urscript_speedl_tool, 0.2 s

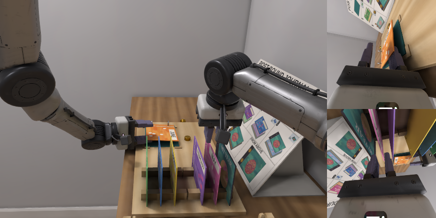R 131 296 576, -2 95 32, -100 0 -6, 18. L -39 398 781, 94 7 33, -4 99 -10, 42. Base. Camera 452, 1 38 93, 100 -3 0

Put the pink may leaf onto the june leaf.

speedl(in_tool([0.041, 0.000, 0.123, 0.00, 0.00, 0.00]), a=5) # right
rq_move(207) # right
speedl(in_tool([0.050, 0.006, -0.038, 0.00, 0.00, 0.00]), a=5) # left
rq_move(142) # left
set_base([0.000, 0.000, 0.00])
